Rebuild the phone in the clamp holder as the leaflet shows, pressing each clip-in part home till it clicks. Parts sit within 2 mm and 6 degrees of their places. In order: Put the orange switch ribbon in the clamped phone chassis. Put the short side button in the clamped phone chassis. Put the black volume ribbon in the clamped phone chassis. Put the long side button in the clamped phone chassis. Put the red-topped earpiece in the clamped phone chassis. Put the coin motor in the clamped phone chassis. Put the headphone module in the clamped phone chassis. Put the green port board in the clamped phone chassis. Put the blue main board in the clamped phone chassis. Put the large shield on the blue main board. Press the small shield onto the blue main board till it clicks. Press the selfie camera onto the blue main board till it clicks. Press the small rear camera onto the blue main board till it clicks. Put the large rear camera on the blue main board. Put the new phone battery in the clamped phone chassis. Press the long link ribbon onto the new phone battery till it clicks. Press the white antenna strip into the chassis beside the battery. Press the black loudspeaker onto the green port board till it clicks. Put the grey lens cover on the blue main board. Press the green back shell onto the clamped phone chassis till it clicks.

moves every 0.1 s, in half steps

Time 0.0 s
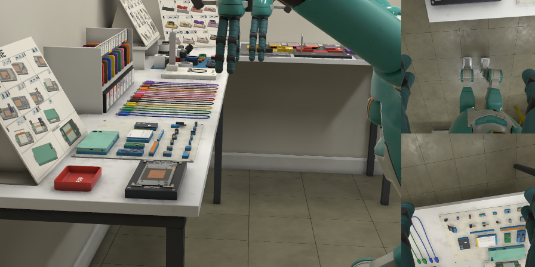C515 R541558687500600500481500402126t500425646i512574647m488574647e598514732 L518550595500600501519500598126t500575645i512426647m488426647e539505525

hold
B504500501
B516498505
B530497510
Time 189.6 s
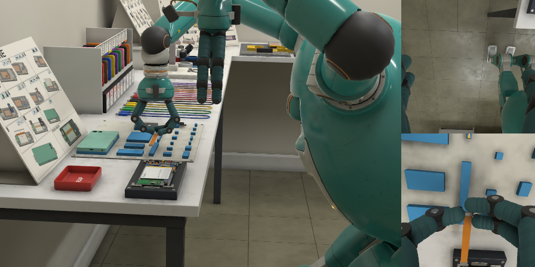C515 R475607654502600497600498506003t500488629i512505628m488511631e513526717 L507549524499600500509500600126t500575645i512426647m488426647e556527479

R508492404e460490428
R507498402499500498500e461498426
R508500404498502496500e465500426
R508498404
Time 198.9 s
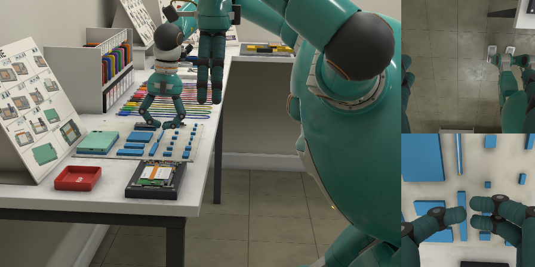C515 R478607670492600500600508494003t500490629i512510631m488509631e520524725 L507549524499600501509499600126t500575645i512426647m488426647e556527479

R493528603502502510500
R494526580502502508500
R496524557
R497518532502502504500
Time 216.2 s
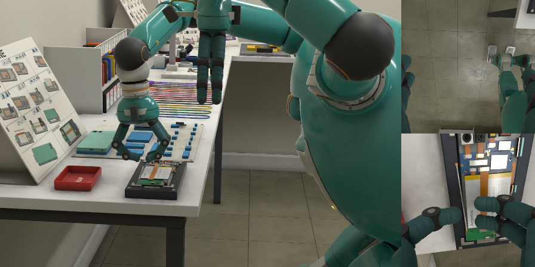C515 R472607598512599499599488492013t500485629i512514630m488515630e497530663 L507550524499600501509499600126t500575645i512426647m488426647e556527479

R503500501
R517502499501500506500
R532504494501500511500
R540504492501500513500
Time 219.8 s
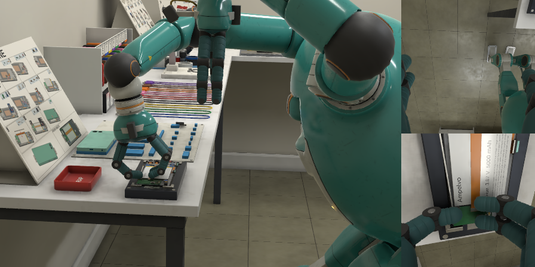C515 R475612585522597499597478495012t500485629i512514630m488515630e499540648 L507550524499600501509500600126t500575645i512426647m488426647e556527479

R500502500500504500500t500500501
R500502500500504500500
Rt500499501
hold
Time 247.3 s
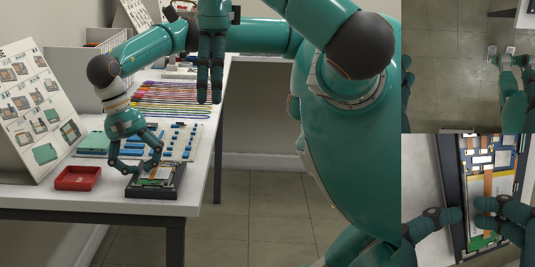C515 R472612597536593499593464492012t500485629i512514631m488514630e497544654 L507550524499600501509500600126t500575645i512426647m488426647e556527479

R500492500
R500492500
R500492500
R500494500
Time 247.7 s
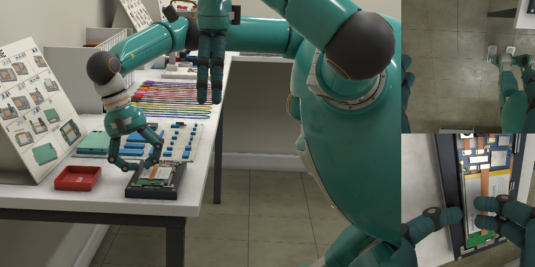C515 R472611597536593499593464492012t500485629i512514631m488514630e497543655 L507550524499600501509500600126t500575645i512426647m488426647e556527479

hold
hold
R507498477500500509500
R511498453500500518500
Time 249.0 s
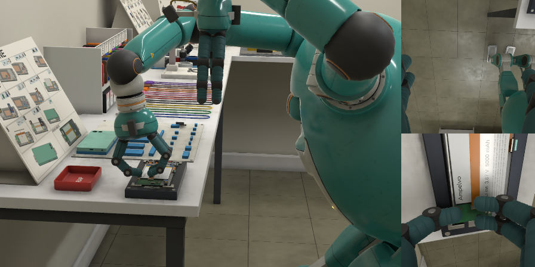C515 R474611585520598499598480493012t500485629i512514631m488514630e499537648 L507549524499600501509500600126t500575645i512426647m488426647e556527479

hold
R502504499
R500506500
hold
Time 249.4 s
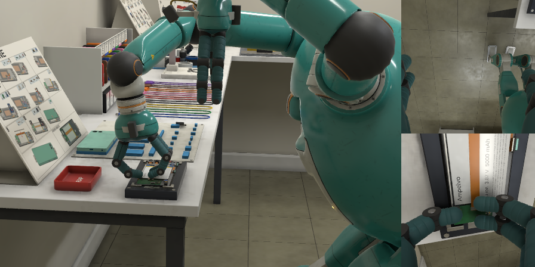C515 R475612585520598499598480493012t500485629i512514631m488514630e499538648 L507550524499600501509500600126t500575645i512426647m488426647e556527479

R500502500
R500502500
hold
hold
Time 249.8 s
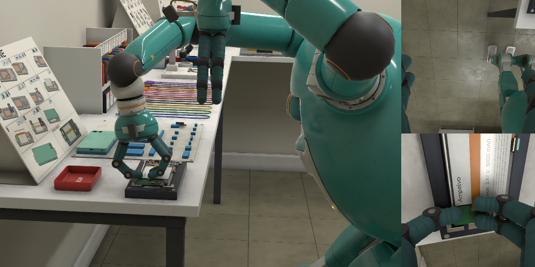C515 R475612585520598499598480493012t500485629i512514631m488514630e499538648 L507550524499600501509500600126t500575645i512426647m488426647e556527479

hold
hold
Rt500499501
hold
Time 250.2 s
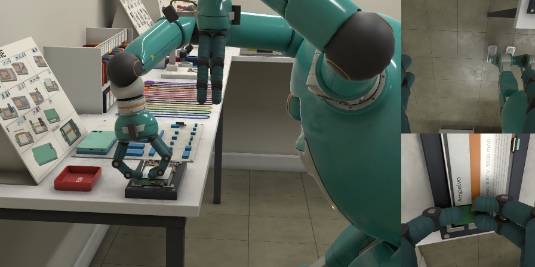C515 R475612585520598499598480493012t500485629i512514631m488514630e499538648 L507550524499600501509500600126t500575645i512426647m488426647e556527479

hold
hold
hold
hold
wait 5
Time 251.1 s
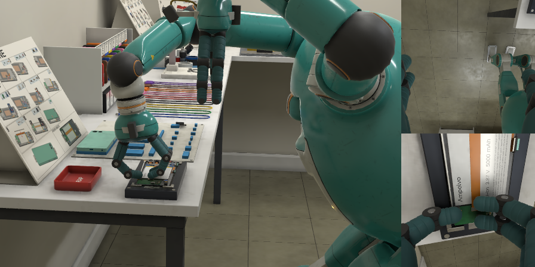C515 R475612585520598499598480493012t500485629i512514631m488514630e499538648 L507550524499600501509500600126t500575645i512426647m488426647e556527479

hold
hold
hold
hold
hold
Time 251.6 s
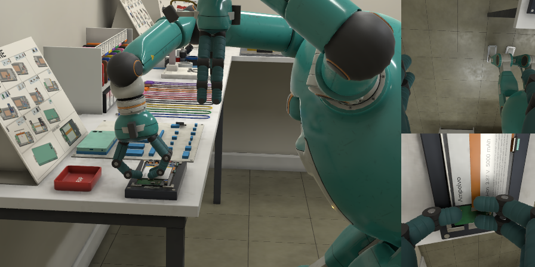C515 R475612585520598499598480493012t500485629i512514631m488514630e499538648 L507550524499600501509500600126t500575645i512426647m488426647e556527479

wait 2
R500500500
hold
R500498500
hold
R500498500
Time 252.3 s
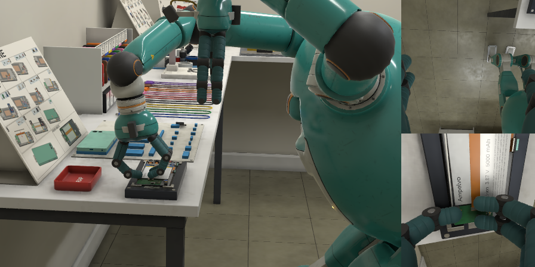C515 R475612585520598499598480493012t500485630i512514631m488514630e499538648 L507550524499600501509500600126t500575645i512426647m488426647e556527479

R500498500
R500496500
R500496500
R500494504
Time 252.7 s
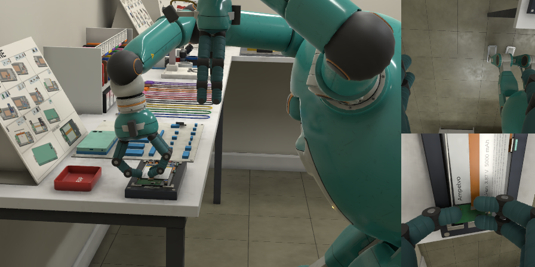C515 R475611585520598499598480493012t500485630i512514631m488514630e499537648 L507550524499600501509500600126t500575645i512426647m488426647e556527479

R499496522
R496498544
R495500555
R496500553501500502500
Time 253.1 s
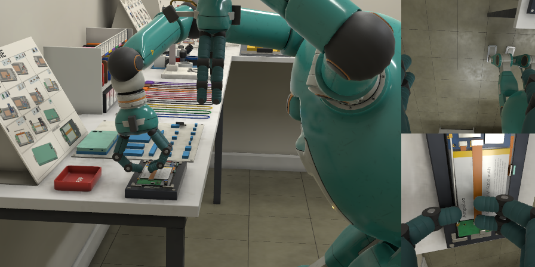C515 R474610593519598499598481493012t500484630i512514631m488514630e497535657 L507550524499600501509499600126t500575645i512426647m488426647e556527479

R497500532
R501500511500500500500
hold
hold
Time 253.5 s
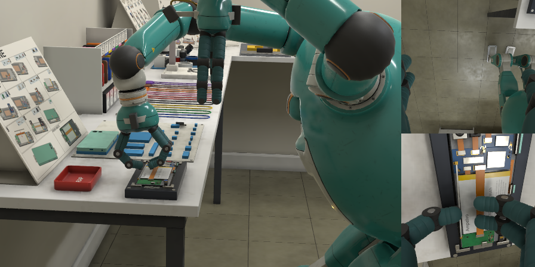C515 R474610597519598499598481493012t500484630i512514631m488514630e497534661 L507550524499600501509499600126t500575645i512426647m488426647e556527479

R501502493
R499502485
R500502482
R499504485
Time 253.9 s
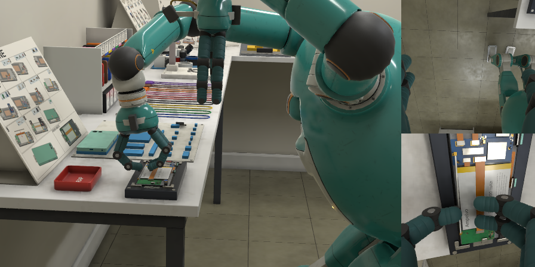C515 R474611595519598499598481493012t500484630i512514631m488514630e497535658 L507550524499600501509500600126t500575645i512426647m488426647e556527479

R499504489
hold
hold
hold
R500502500
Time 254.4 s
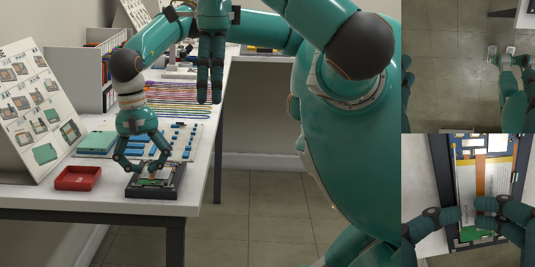C515 R474611593519598499598481493012t500484630i512514631m488514630e497536657 L507550524499600501509500600126t500575645i512426647m488426647e556527479

R500504500
hold
R502502499
hold
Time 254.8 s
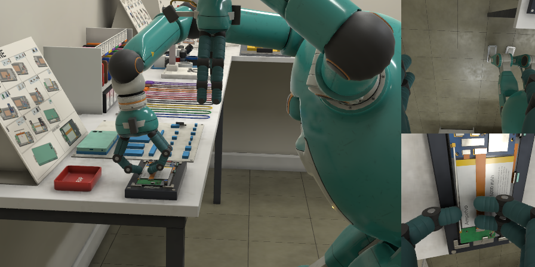C515 R474612593519598499598481493012t500485630i512514631m488514630e497536657 L507549524499600501509500600126t500575645i512426647m488426647e556527479

R500502500t500500499
hold
hold
hold
R500502500
hold
R500502500t500500501
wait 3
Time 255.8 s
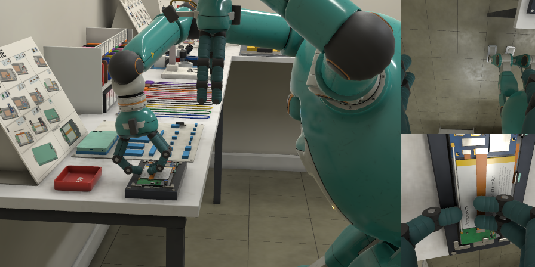C515 R474612593519598499598481493012t500485629i512514631m488514630e497536657 L507550524499600501509500600126t500575645i512426647m488426647e556527479

hold
hold
R500502500t500500501
R500504500
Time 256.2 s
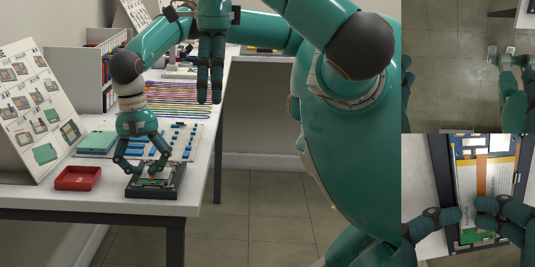C515 R474612593519598499598481493012t500485629i512514631m488514630e497536657 L507550524499600501509500600126t500575645i512426647m488426647e556527479

hold
R500504500
hold
Rt500499501
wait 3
R501500502
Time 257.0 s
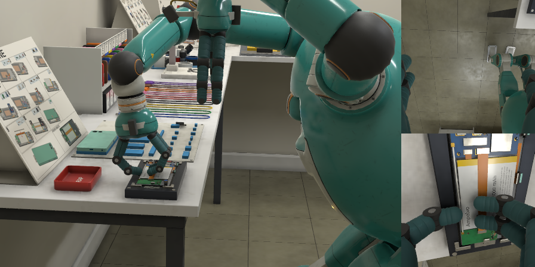C515 R474613593519598499598481492012t500485629i512514631m488514630e497536657 L507550524499600501509500600126t500575645i512426647m488426647e556527479

R501498502t500499501
R501494502t500499501
R501492506
R499490512
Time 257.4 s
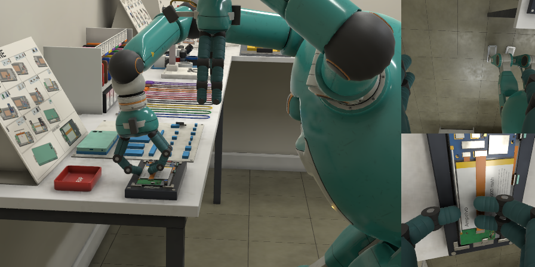C515 R474612594519598499598481493014t500483632i512514631m488514630e497536657 L507550524499600501509500600126t500575645i512426647m488426647e556527479

R499488516t500501498
R501490517
R502496510t500501499
hold
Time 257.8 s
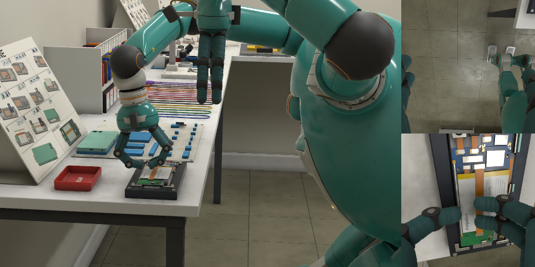C515 R474610597519598499598481493012t500485630i512514631m488514630e497534661 L507549524499600501509500600126t500575645i512426647m488426647e556527479

hold
R500496500t500496500i500505500m500504500
R501488502t500492500i500509500m500508500
R501482511498500501500
R502480523496502500500m500505500
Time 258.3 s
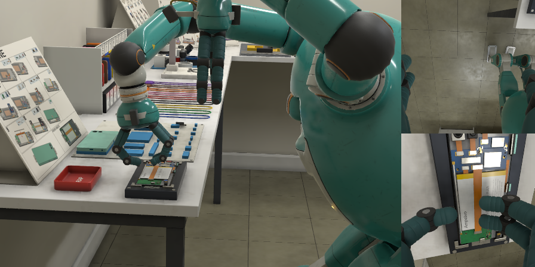C515 R474608598518598498598481493025t500478630i512521631m488520630e497533662 L507550524499600501509500600126t500575645i512426647m488426647e556527479

R504480547492502502500
R507484572490502502500
R509492600486502502500e512480625
R512498620481504502500e527482647
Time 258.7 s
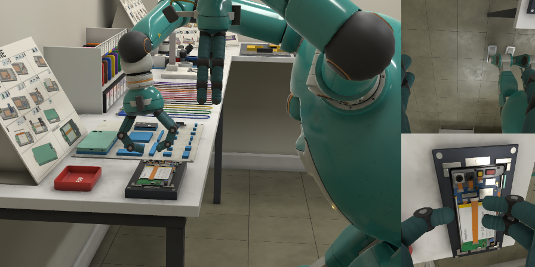C515 R476605613516598490598483492029t500477630i512523631m488522630e498528682 L507550524499600501509499600126t500575645i512426647m488426647e556527479

R514500628481504502500e541496653
R515500630481504502500e556502648
R515502630481504502500
R516500627482504504500
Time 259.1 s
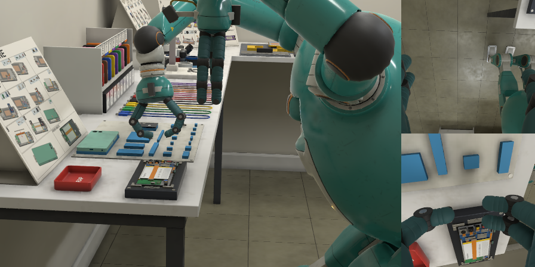C515 R479604641513596475598485491029t500477630i512523631m488522630e510528715 L507550524499600501509499600126t500575645i512426647m488426647e556527479

R514500628482504504500
R514500628484504503500
R514502628484504503500
R514502628482504504500e598508569
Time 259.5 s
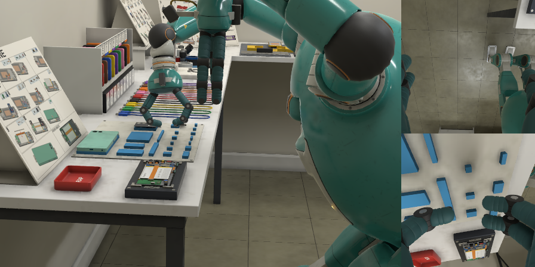C515 R482604668508592462599488490029t500477630i512523631m488522630e531532738 L507549524499600501509499600126t500575645i512426647m488426647e556527479

R513502631482504504500
R512502629482504504500
R514508628482504504500
R514516624483504506500
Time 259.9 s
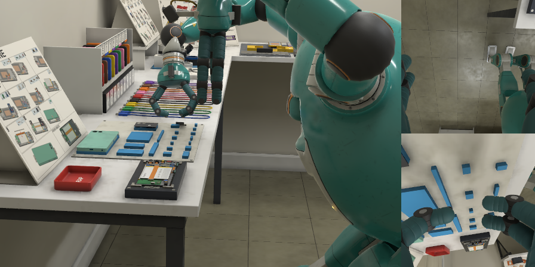C515 R485605696503586450599490488029t500477630i512523631m488522630e551533748 L507550524499600501509499600126t500575645i512426647m488426647e556527479

R513522607486502504500
R509526584488502503500
R507524557492502502500
R504520531
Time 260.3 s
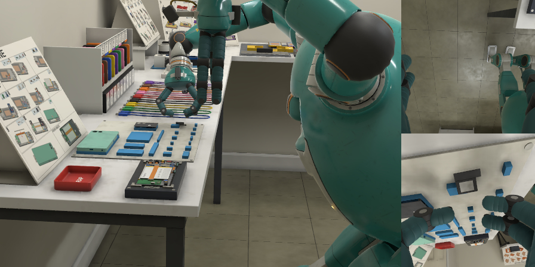C515 R488610715500581441599491487029t500477630i512523631m488522630e557535750 L507550524499600501509499600126t500575645i512426647m488426647e556527479

R501514513500500500500
R500510504
hold
hold
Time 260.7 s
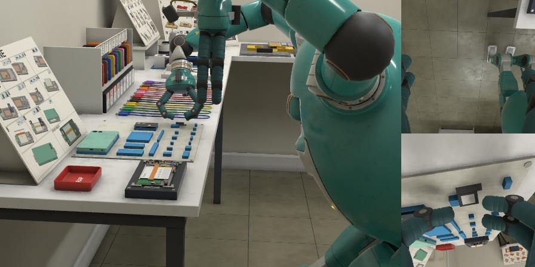C515 R488612717500581441599491487029t500477630i512523631m488522630e556536750 L507550524499600501509500600126t500575645i512426647m488426647e556527479

hold
R499502494
R499506489501498502500
R500508491
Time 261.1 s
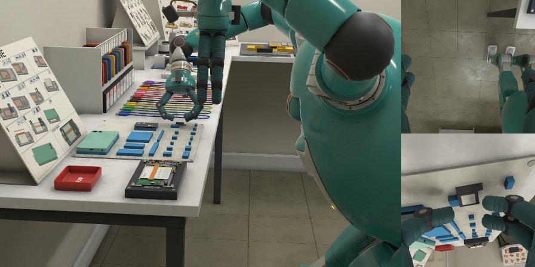C515 R488613715500581442599492488029t500477630i512523631m488522630e556536750 L507550524499600501509500600126t500575645i512426647m488426647e556527479

R501508493500498500500
R500508496
R500506500
hold
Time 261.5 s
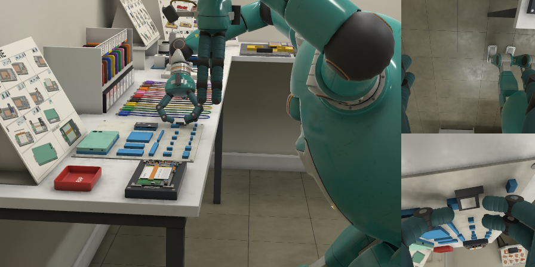C515 R488614715500581442599492489029t500477630i512523631m488522630e555536750 L507550524499600501509500600126t500575645i512426647m488426647e556527479

R500502500
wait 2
Rt500505500i500496500m500496500
Rt500506500i500495500m500495500
Ri500495500m500495500
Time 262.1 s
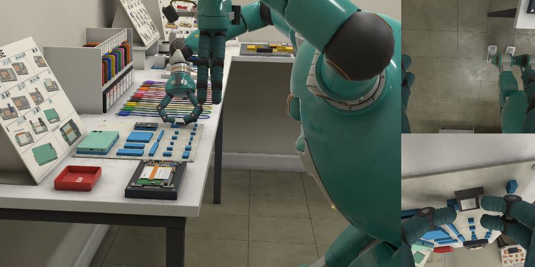C515 R488614715500581442599492489023t500480630i512520631m488520630e555536750 L507550524499600501509500600126t500575645i512426647m488426647e556527479

Rt500503500i500495500m500495500
Rt500502500i500495500m500495500
Rt500502500i500495500m500495500
Rt500498499i500500499m500495500
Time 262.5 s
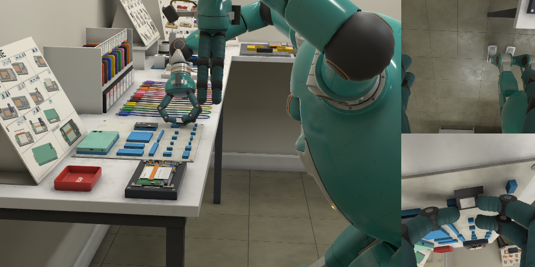C515 R488614715500581442599492489016t500482630i512517631m488515630e555536750 L507549524499600501509500600126t500575645i512426647m488426647e556527479

Ri500500499m500495500
Rm500495500
Rt500499500m500495500
Rm500495500
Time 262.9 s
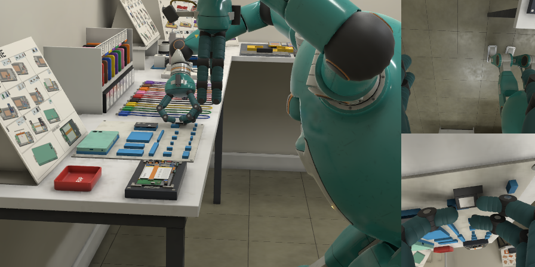C515 R488614715500581442599492489015t500481629i512517631m488508631e555536750 L507550524499600501509500600126t500575645i512426647m488426647e556527479

Rt500502500i500499500m500500499
Rt500505499i500497499m500499499
Rt500506500i500495500m500498500
Rt500501500i500499500m500500501
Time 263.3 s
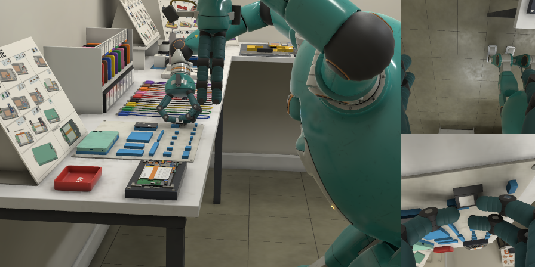C515 R488614715500581442599492489012t500482630i512517631m488506630e555536750 L507550524499600501509500600126t500575645i512426647m488426647e556527479

Rt500503499i500497499m500499500
Rt500503498i500497498
Rt500504498i500496498m500498499
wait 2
Rt500502499i500498499m500501500
Rt500500499i500499500
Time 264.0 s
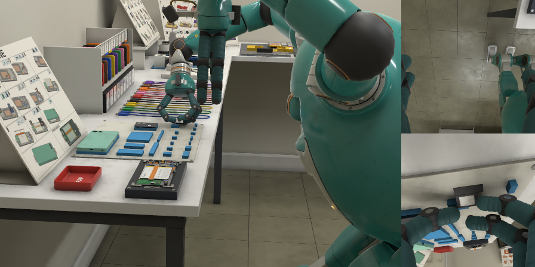C515 R488614715500581442599492489011t500483630i512517631m488504630e555536750 L507550524499600501509500600126t500575645i512426647m488426647e556527479

Rt500498500i500502500m500503500
Rt500497500i500503500m500504500
Rt500496500i500505500m500506500
Rt500494500i500507500m500515501
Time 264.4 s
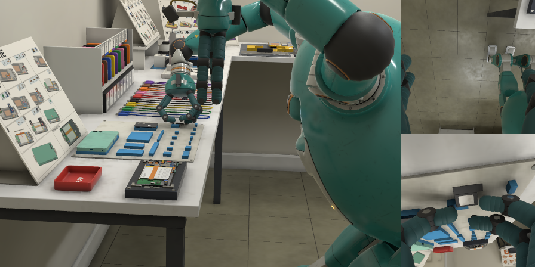C515 R488614715500581442599492489017t500480630i512519631m488508630e555536750 L507550524499600501509500600126t500575645i512426647m488426647e556527479

Rt500497500i500503500
hold
hold
Rm500502500
hold
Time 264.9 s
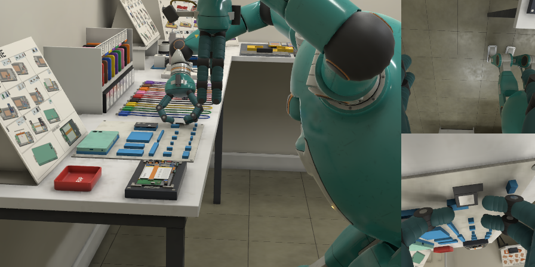C515 R488614715500581442599492489028t500477630i512523631m488522631e555536750 L507550524499600501509500600126t500575645i512426647m488426647e556527479

hold
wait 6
R500500500506502499500
R499500503513504499500
R497500504514504498500
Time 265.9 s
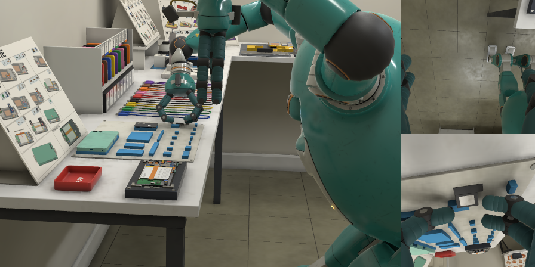C515 R488615715500585447599492486028t500477630i512523631m488522631e555536750 L507550524499600501509500600126t500575645i512426647m488426647e556527479

R499500503511504499500
R501502502508504498500
R501502502508502498500
R498500501506502499500
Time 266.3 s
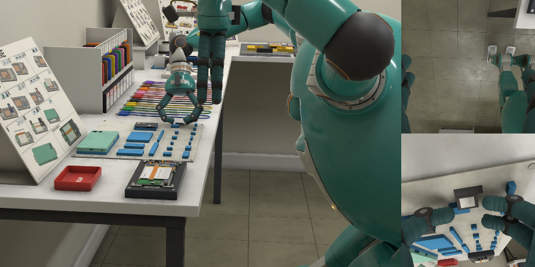C515 R488615716500588452598492484028t500477630i512523631m488522631e556535750 L507549524499600501509500600126t500575645i512426647m488426647e556527479

R498500501506502499500
hold
R500502500
hold
